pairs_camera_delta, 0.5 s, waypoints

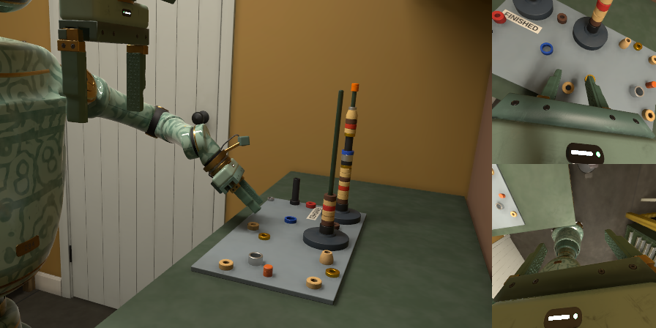R -163 -69 533, -6 97 24, -28 21 -94, 110. L 25 97 1092, 69 72 9, -12 23 -97, 46. Base. Camera 428, 6 -97 -24

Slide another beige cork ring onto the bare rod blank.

R: position x=+0 y=+0 z=+0 rotation rx=+0.0 ry=+0.0 rz=+0.0 | L: position x=-15 y=+9 z=+8 rotation rx=+0.1 ry=+0.0 rz=+0.0 | base forward=+0 left=+0 turn_left=+0.0
